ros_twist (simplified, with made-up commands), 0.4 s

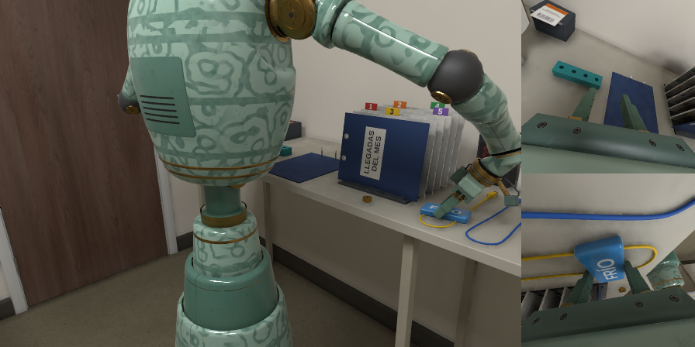R 312 -474 18, -2 58 -81, -100 -3 0, 54. L 438 215 163, 78 -24 -58, -18 -97 17, 45. Base. Camera -670 -707 437, 72 61 -32, 64 -77 -5

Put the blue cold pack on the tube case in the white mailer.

right_twist: {linear: {x: -0.007, y: 0.001, z: 0.026}, angular: {x: 0.00, y: 0.00, z: 0.00}}
right_gripper: {position: 0.044}
left_twist: {linear: {x: 0.000, y: 0.000, z: 0.000}, angular: {x: 0.00, y: 0.00, z: 0.00}}
left_gripper: {position: 0.045}
cmd_vel: {linear: {x: 0.000, y: 0.000}, angular: {z: 0.000}}
